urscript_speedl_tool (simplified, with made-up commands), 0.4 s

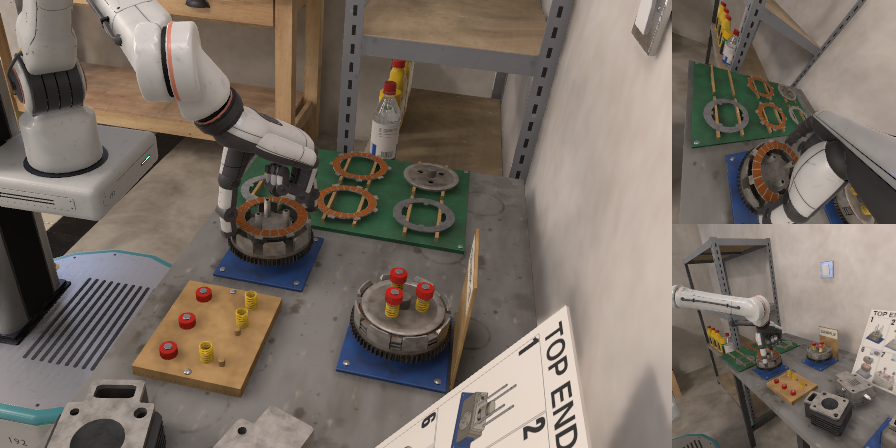R -70 488 751, 2 100 0, 85 -1 53, 81, tips 21 -3 176, 21 134 178, 9 64 89, -15 61 80, -31 59 73. Camera 1374, 3 56 83, 100 -5 0

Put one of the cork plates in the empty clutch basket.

speedl(in_tool([0.003, 0.000, 0.009, 0.00, 0.00, 0.00]), a=5)
rq_move(131)
set_thumb([0.000, 0.000, 0.000])
set_index([0.000, 0.000, 0.000])
set_middle([0.000, 0.000, 0.000])
set_ring([0.000, 0.000, 0.000])
set_little([0.000, 0.000, 0.000])
